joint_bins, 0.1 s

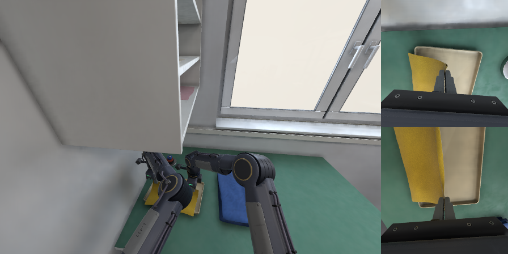R joints -16 60 7 71 -30 60 -38, 560 -23 87, 0 0 -100, 97 -25 0, 2. L joints -31 86 -88 63 68 80 46, 617 198 87, -1 0 -100, 97 -25 -1, 2. Torso joints 530. Base. Camera 65 -1 770, 87 -1 -49, -1 -100 0

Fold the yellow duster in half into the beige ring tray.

130 134 128 120 128 128 125 8 133 133 126 118 132 129 133 7 128 128 128 128
